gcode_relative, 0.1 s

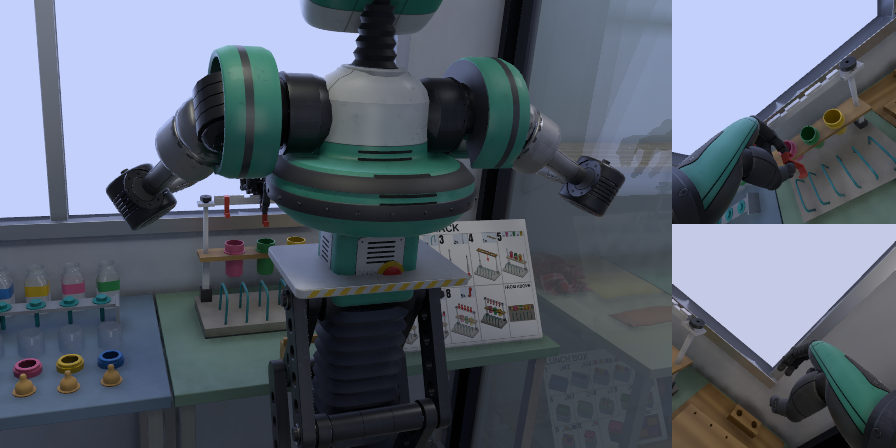R 510 -335 356, 40 7 -91, 90 16 41, 38, tips 15 20 124, 24 73 126, 7 73 125, -9 40 66, -21 39 60. L 483 52 288, 0 0 -100, -100 1 0, 4, tips 15 -33 124, 16 -59 125, 6 -45 65, -10 -42 58, -22 -41 53. Base. Camera -945 391 724, 89 -33 -31, -32 -94 6

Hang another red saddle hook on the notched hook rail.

T1 G91 G1 X0.0 Y0.0 Z0.0 A0.0 B0.0 C0.0 S38.2
T2 G91 G1 X18.6 Y5.5 Z13.4 A0.0 B0.0 C0.0 S0.6
